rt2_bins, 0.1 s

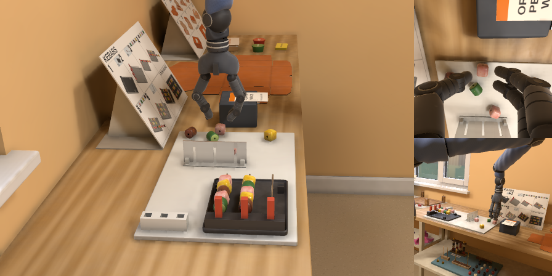R 769 -161 78, -1 1 -100, -96 -28 0, 40, tips 0 -32 177, 15 31 178, -15 31 178. Base. Camera 147 1182 651, 41 -82 -40, -90 -43 -4

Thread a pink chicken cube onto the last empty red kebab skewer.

0 128 128 128 128 128 128 188 128 128 128 128 128 128 128 128 128 128 128 128
